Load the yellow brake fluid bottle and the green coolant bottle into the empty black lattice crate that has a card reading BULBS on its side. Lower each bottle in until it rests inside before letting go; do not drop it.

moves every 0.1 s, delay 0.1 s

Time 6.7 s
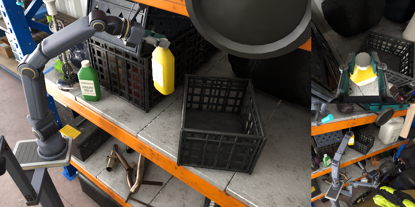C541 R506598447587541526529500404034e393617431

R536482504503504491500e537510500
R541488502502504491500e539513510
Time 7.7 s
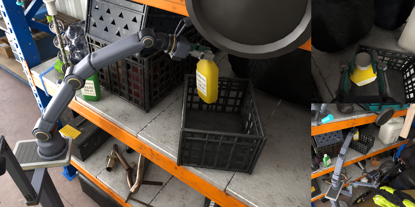C541 R546617447592535514515500401034e426630435

R510549498499501508500
R507545498499501507500
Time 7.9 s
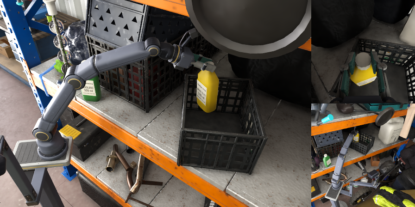C541 R548626447591540513515500401034e427630435

R504539500499500505500e500500504
R502531499500500503500e499500506
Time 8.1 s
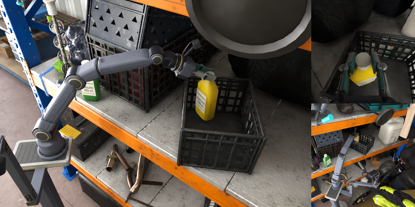C541 R550636446589544512514500401034e427630435

R501525499500500502500e499499505
R500518500e499500504
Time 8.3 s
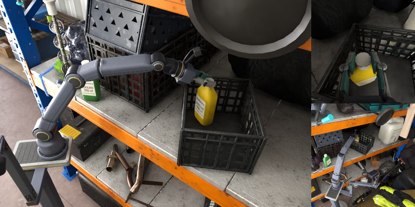C541 R550642446588545513514500401034e427630436

R499511500
R499504500
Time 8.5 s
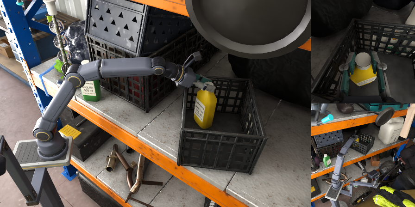C541 R550646446588546513514500401034e426630437

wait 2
R500503500499500501519
hold
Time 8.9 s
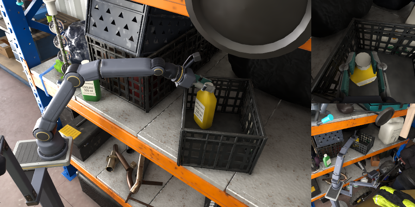C541 R550646446588545513514500401034e426630437

hold
hold
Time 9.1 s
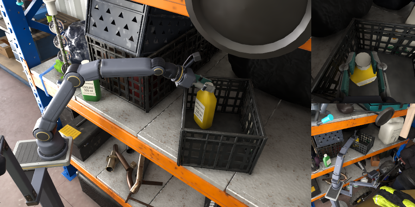C541 R550646446588546513514500401034e426630437

R500502500500500501500
hold
